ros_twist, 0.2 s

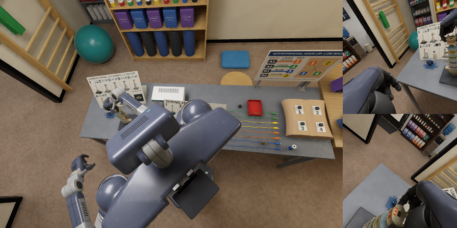R 631 44 277, 1 4 -100, 75 66 4, 22, tips 16 20 124, 15 70 125, 6 45 63, -10 43 56, -22 42 51. L 421 332 344, 17 -26 -95, -98 0 -18, 30, tips 15 -16 124, 15 -78 125, 7 -43 74, -10 -40 66, -21 -39 59. Base. Camera -108 -11 1305, 37 -18 -91, -68 -72 -14

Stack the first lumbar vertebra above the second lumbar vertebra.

right_twist: {linear: {x: 0.000, y: -0.001, z: -0.045}, angular: {x: 0.00, y: 0.00, z: 0.00}}
right_gripper: {position: 0.008}
right_thumb: {thumb_x: 0.000, thumb_y: 0.000, thumb_z: 0.000}
right_index: {index_x: 0.000, index_y: 0.000, index_z: 0.000}
right_middle: {middle_x: 0.000, middle_y: 0.000, middle_z: 0.000}
right_ring: {ring_x: 0.000, ring_y: 0.000, ring_z: 0.000}
right_little: {little_x: 0.000, little_y: 0.000, little_z: 0.000}
left_twist: {linear: {x: 0.000, y: 0.000, z: 0.000}, angular: {x: 0.00, y: 0.00, z: 0.00}}
left_gripper: {position: 0.030}
left_thumb: {thumb_x: 0.000, thumb_y: 0.000, thumb_z: 0.000}
left_index: {index_x: 0.000, index_y: 0.000, index_z: 0.000}
left_middle: {middle_x: 0.000, middle_y: 0.000, middle_z: 0.000}
left_ring: {ring_x: 0.000, ring_y: 0.000, ring_z: 0.000}
left_little: {little_x: 0.000, little_y: 0.000, little_z: 0.000}
cmd_vel: {linear: {x: 0.000, y: 0.000}, angular: {z: 0.00}}
